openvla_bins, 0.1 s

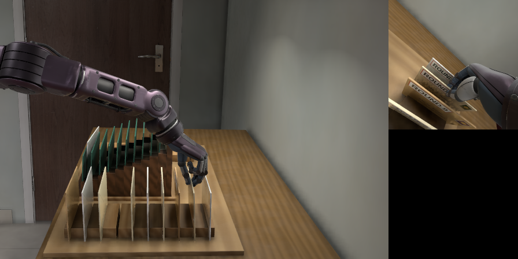R -7 117 1083, -4 96 26, 100 2 10, 0, tips 12 33 105, 20 45 105, 5 45 106, -8 33 55, -18 33 49. Base. Camera 521, 4 -96 -26

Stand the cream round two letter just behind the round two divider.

128 122 126 128 128 128 0 127 127 129 128 128 128 128 128 128 128 128 127 128 128 128 128 128 128
